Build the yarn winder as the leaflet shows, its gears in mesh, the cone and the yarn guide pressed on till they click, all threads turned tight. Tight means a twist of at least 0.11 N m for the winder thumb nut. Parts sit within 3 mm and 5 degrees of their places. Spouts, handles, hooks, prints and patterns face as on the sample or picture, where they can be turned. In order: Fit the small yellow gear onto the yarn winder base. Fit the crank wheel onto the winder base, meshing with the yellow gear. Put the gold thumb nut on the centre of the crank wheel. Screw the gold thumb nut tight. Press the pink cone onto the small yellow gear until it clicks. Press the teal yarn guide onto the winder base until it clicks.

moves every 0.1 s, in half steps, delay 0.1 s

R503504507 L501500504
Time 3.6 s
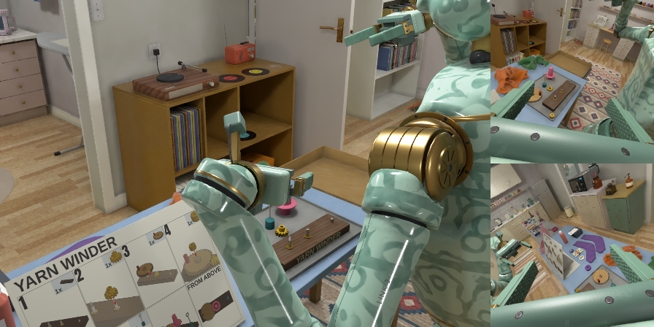C525 R563554525408528472478521595110e655591576 L512585432536531588592500462110e530628369

R503498505 L501496504e515490485
R504484503e485466501 L502482502e521470469
R506468501e493448496 L504466503e524448462
R505456503e495436495 L504454503500500502500e522436462
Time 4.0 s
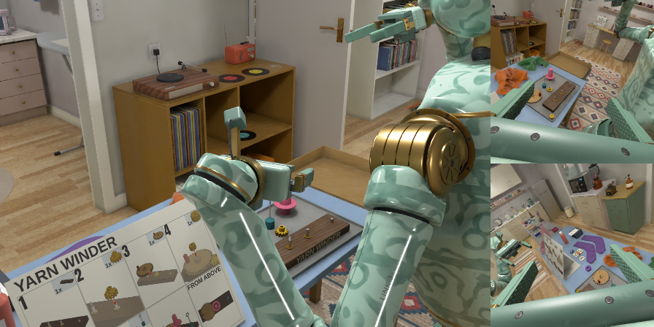C525 R563551525408528472478520595110e655589576 L512583432536531588592500462110e530625366

R503446505500500502500e489430494 L502446502e515432464
R501450506e487432495 L499448504e514438470
R501456506500500500500e487438495 L499454506e515444477
R501462506e487442493 L499458506e517448479
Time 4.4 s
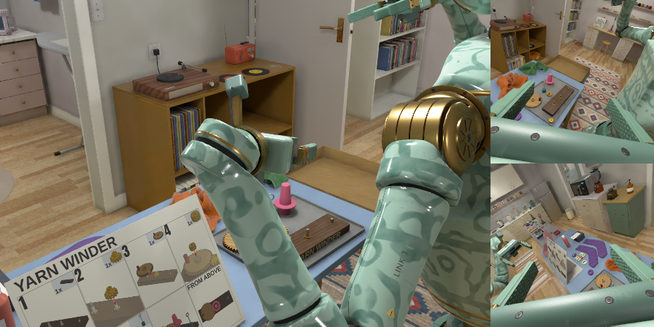C525 R564540524408528473478520595110e658577573 L513571431536531588592501462110e531612360

R500462508e487442493 L499458506e517448479
R500462508e489444494 L499460506e517448479
R500468508e489448494 L498466508e519450477
R498482508e491456494 L498478508e525458479
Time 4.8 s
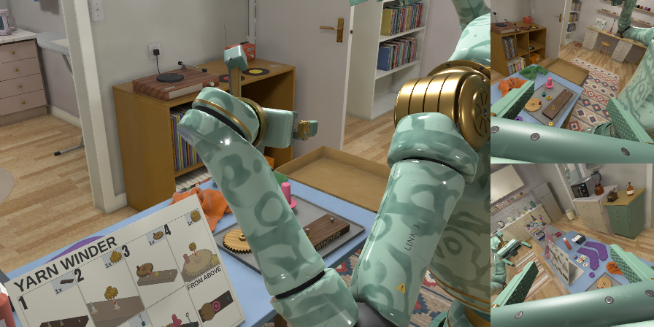C525 R564531525408528472478520595110e660568571 L513562432536531588592501462110e532600357

R498496510498500498500e488472498 L498490508498500498500e522476484
L499500506
hold
hold
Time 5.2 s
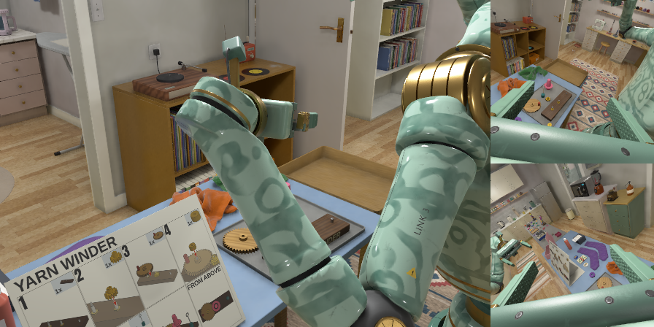C525 R563530525408529472478521595110e662563570 L512561432537531588592500461110e534594355

hold
R498516500500500500460
R493536496503500496460
R484566491504502493460
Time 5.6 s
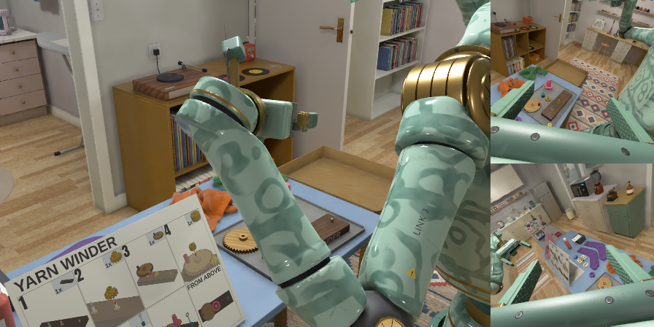C525 R563531524408529472478521595083e662564570 L513560432537531588592500462110e534594355

R477588485506502489475 L499500506
R473604480507502487500
R473610480507502487500
R471610480507502487500
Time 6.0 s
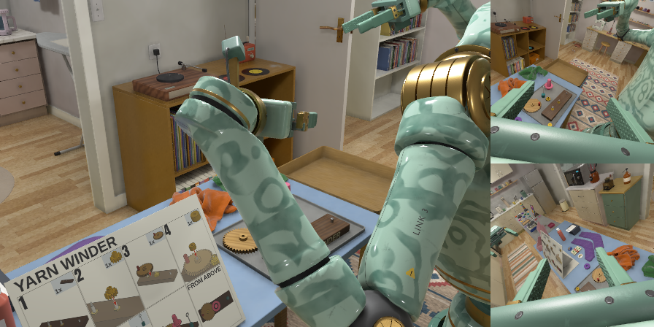C525 R557550520411537475481518596058e660568569 L512560432537531588592500462110e534594355

R471610480509502486500
R472610478509502486500
R472610478507502485500
R473610480507502485500
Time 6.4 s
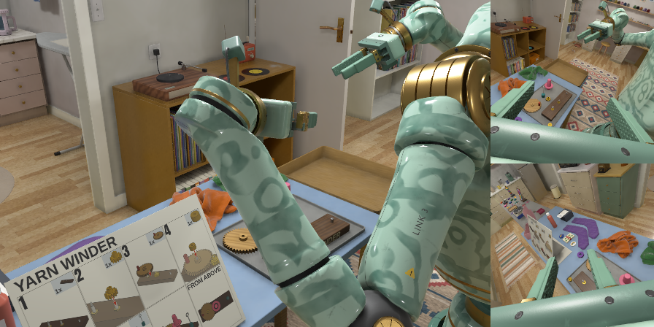C525 R551572514414547479483514598045e655577566 L512560432537531588592500462110e534594355

R473610482507502485500
R470610488507502485500
R468608496507502487500
R466610505507502487500
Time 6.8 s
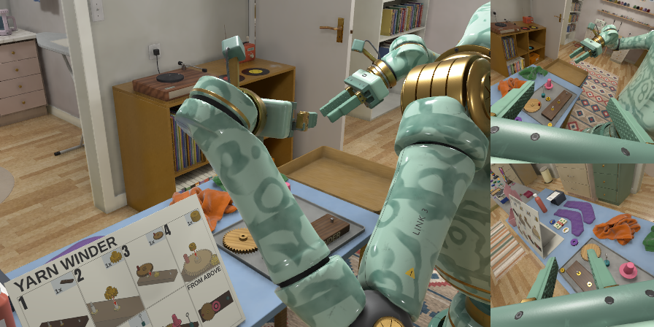C525 R545595510419557483486510598045e648586562 L512560432537531588592500462110e534594355

R465610513507502485500e454512487
R462608517507500485500e443478507
R461608521507502485500e437466510
R463608521505502487500e436486495
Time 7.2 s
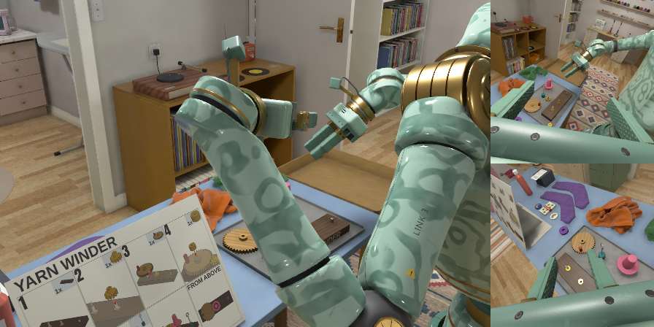C525 R538617512425565486487506599045e642588560 L512560432536531588592500462110e534594355

R463606519505502487500e441510480
R463608519507502485500e441526468
R463608519507502485500e441528459
R464606517507502487500e444528456
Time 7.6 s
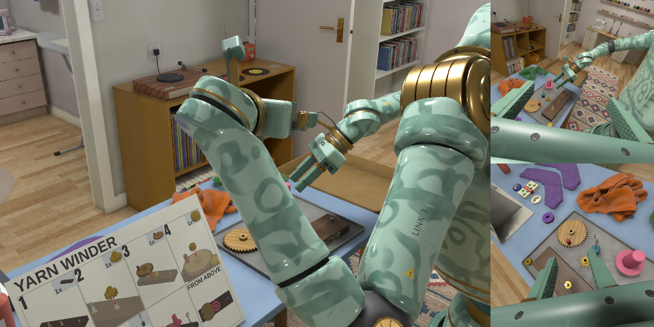C525 R530639515432573491489502599045e632589557 L512560432537531588592500462110e533594355

R466598516505502487500
R475574513504502491500
R483550511501502494500
R492524509500502498500
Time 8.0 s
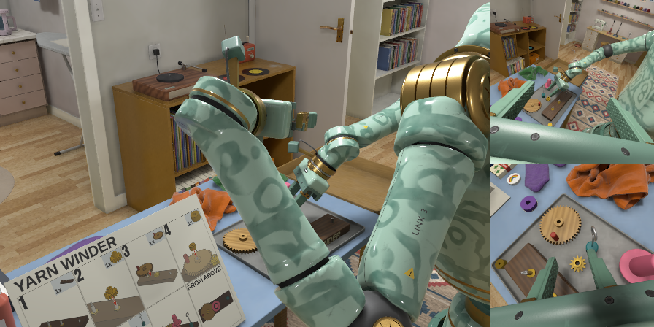C525 R524657517438578494490499599045e623594550 L512560432537531588592500462110e534594355

R497510505
hold
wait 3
R499504506
R499506506
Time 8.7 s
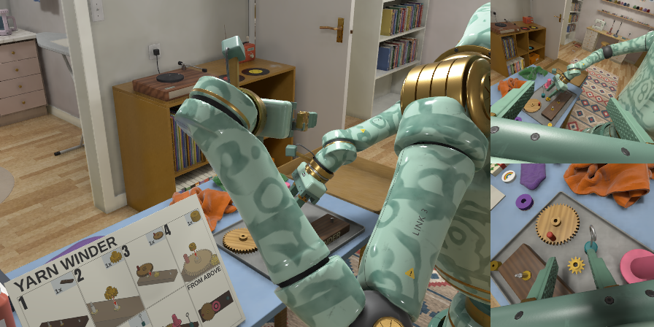C525 R523659518438579495490499600045e622595548 L512560432537531588592500462110e534594355

hold
hold
hold
R498514502500500498482
R498526502
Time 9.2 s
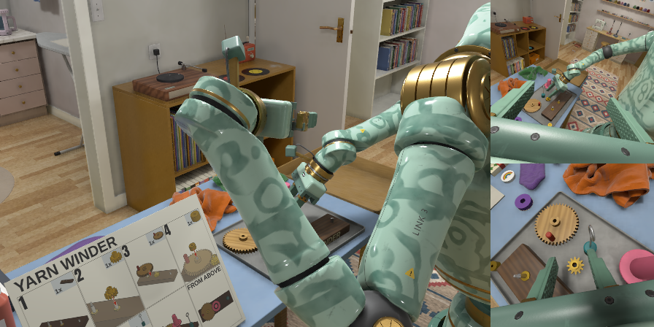C525 R523659518438579495490499600045e622595548 L512560432537531588592500462110e534594355

R498540500498500498500
R500548502
R500538502
R500524502
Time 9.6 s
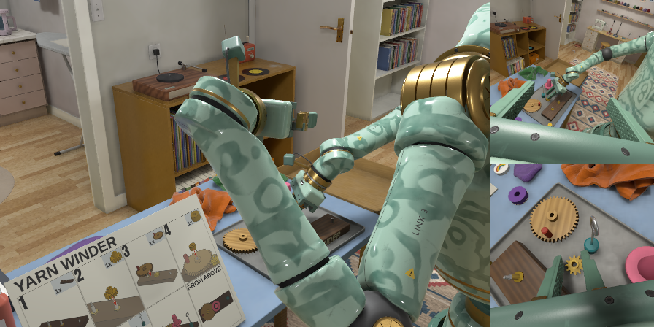C525 R523666518439579494491500600027e621597545 L512560432537531588592500462110e534594355

R499512504
hold
hold
R500504502500500500473
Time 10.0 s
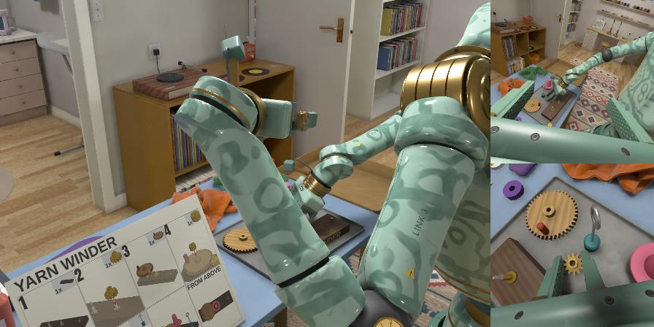C525 R523669518439579494491500600027e621599544 L512560432537531588592500462110e534594355

hold
hold
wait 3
R500496502500496500500
R500486500500490500500
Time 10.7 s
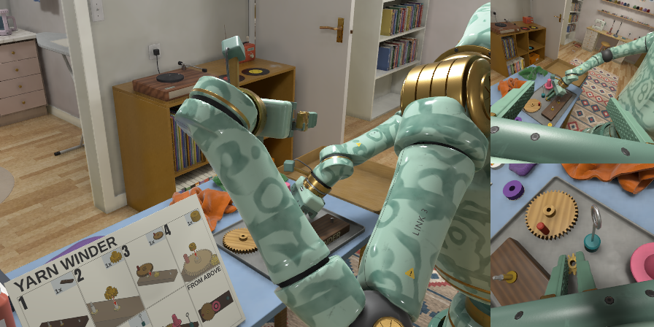C525 R523669518439579495491500600013e621599543 L512560432537531588592500462110e534594355

R503472496500482500500
R510462492498476500500
R525456479498472500500
R539456469500468498500e505460536
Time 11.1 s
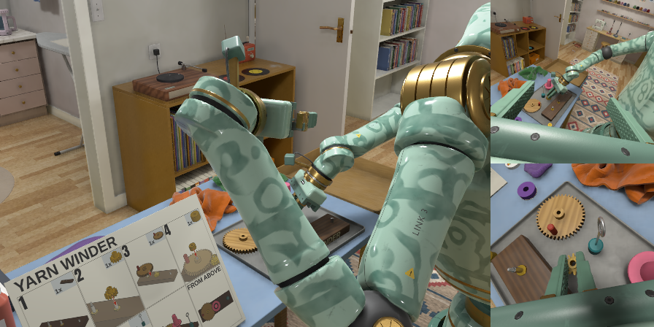C525 R524663516440579488479499598013e621594548 L512560432537531588592500462110e534594355

R551460461500466498500e507462534
R551470459498466500500e509468526
R543488468498468500500
R529502477498472500500
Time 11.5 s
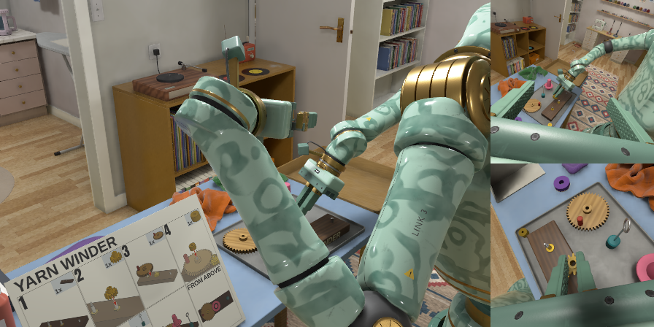C525 R533654508445580475458499591013e625587556 L512560432537531588592500462110e533594355

R517512489498478500500
R507514495500486500500
hold
R500506502
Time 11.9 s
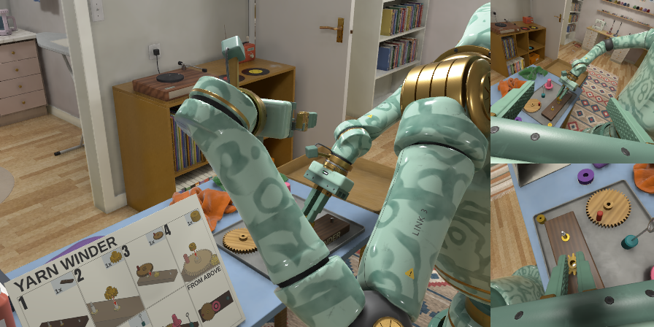C525 R538655505449579466444500583013e625584557 L512560432537531588592500462110e534594355

hold
hold
hold
R501508504498500498500
R503512505
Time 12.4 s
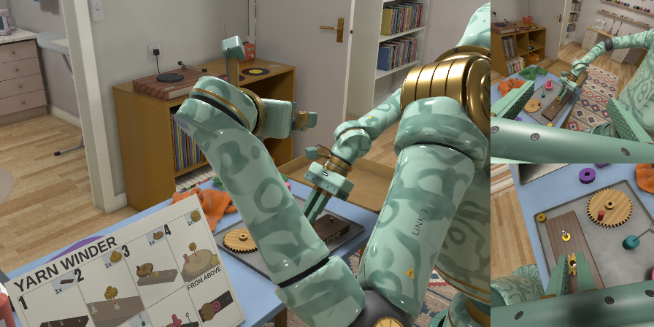C525 R538655505450579466444500583013e625585557 L512560432537531588592500462110e534594355

R501516504
R499516504
R499516504
R499518504
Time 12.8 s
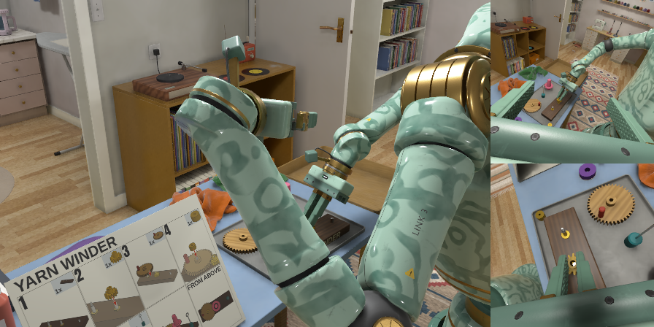C525 R538658505450580466444500583013e625585556 L512560432537531588592500462110e534594355

R499518504
R499518504
R499518504
R499516504
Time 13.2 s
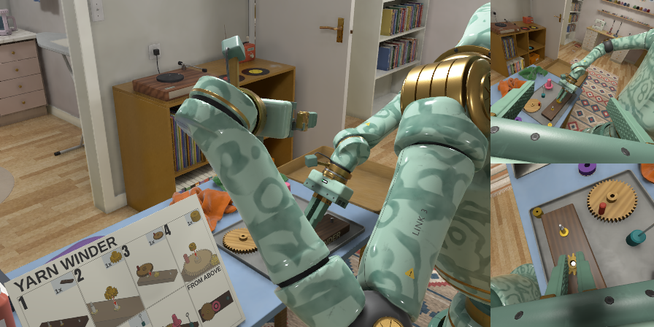C525 R538661505450580466444500583013e625587555 L512560432537531588592500462110e534594355

R499510504
R499506504
hold
hold
R499504504500498500514
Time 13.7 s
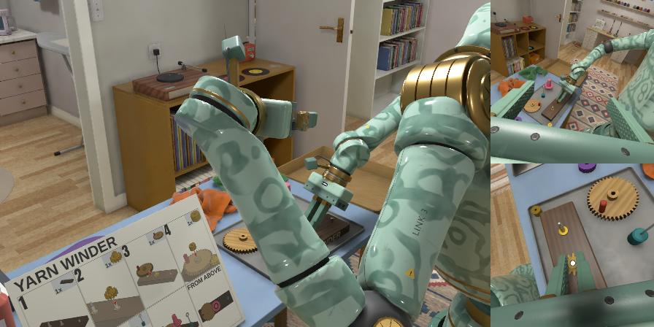C525 R538662505450580466444500583013e625588555 L512560432537531588592500462110e534594355

hold
hold
hold
R500498502 L500508512498496502460
R500488502 L498520522496492501460
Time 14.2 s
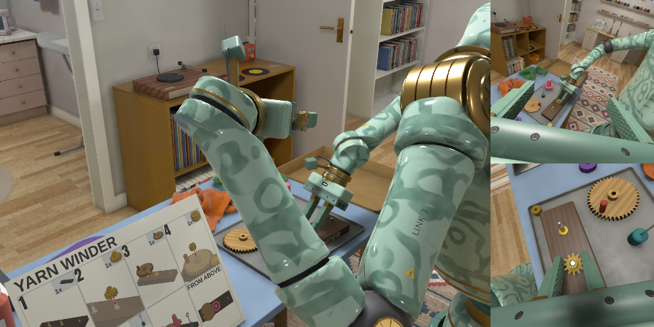C525 R538662505451580466443500582027e624588555 L512560432537531588592500462110e534594355

R505474503 L494542538490488500460
R516456501500502500500 L488566557484480501475
R535444497500504498500 L486582571477474503500
R558438494501506496500 L486588577475470503500
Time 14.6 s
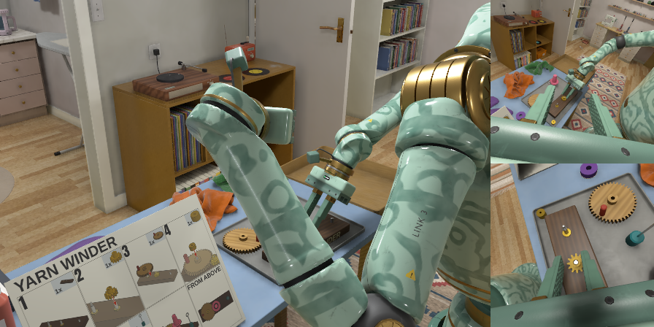C525 R540656504450580466443500582027e627585557 L511568439528537588595498470045e535595355

R576438489501508496500 L486590577475468503500
R580440488501508496500e540474524 L484592576475468503500
R571450490501506496500 L484592578475470503500
R550466494501504496500 L484590578475470503500e475506523
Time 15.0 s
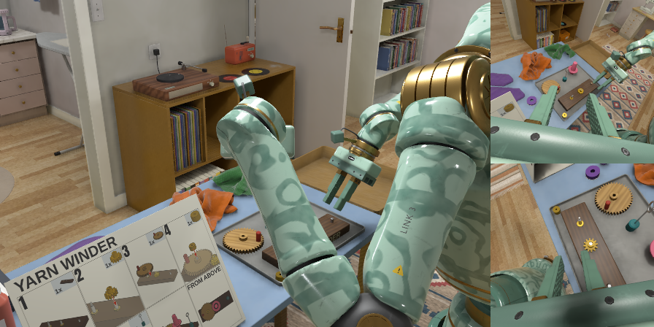C525 R554643502450581470448500585027e637580563 L508587454509553584600497492045e534596356

R529482498 L486590577475470503500e470514537
R512494500 L486592577475468501500e469522551
R504502503500500500500 L486592577476468499500e475530564
L488590577476468495500e470524569
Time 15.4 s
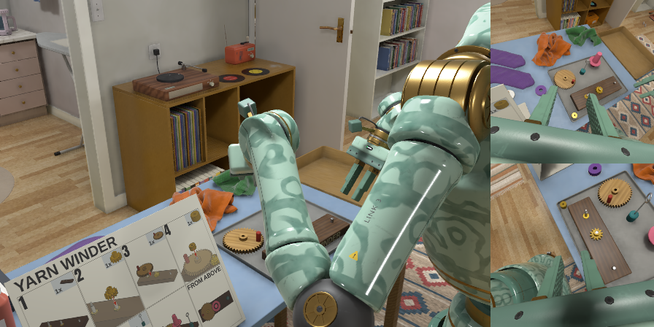C525 R561637500451582471450500587027e642577565 L505606469491567574599498514045e525598366

L493580572479474492500e441478551
L496566558483480492500e412428529
L495556544487482493500e407402524
L493554535487482493500e418402530
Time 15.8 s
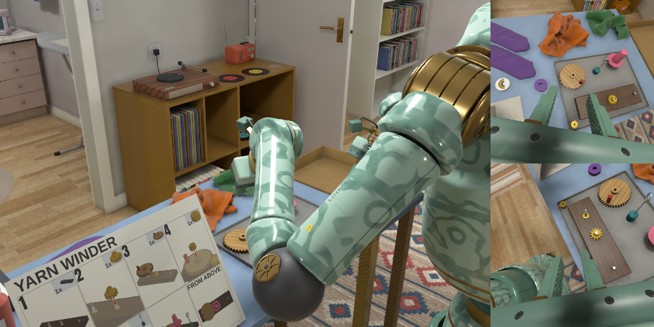C525 R561637500450582471450500587027e642577565 L503622483481577561595498532045e512596382

L490556539485480493500e431412549
L487562544485480493500e452440566
L488570549484478491500e477478573
L490578557480474490500e498512581
